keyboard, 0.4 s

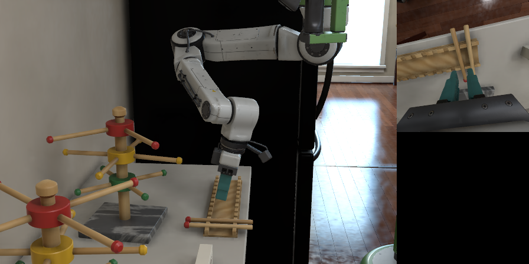R 57 568 1383, -21 98 3, -13 0 -99, 22. Base. Camera 671, 0 28 96, 100 1 0

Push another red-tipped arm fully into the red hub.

> d9 f29 w2 q1
